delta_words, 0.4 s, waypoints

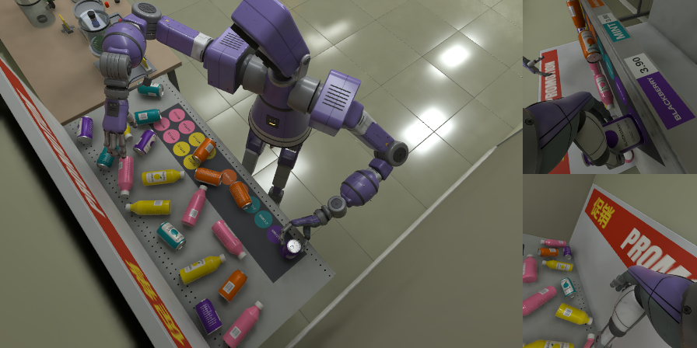R -355 871 512, -1 99 -11, -14 -11 -98, 96, tips 15 -12 123, 21 106 124, 4 106 125, -13 107 122. L 194 1161 253, -34 33 -88, 93 0 -36, 55, tips 15 -9 125, 21 -79 125, 4 -80 126, -13 -79 122. Base. Camera 1214, 6 90 42, 100 -7 0

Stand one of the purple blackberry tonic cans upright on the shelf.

R right 0t500500500 L right 1 up 1 away 4 tipaway 0 open 15t500507500i500489500m500490500r500490500 B500500500
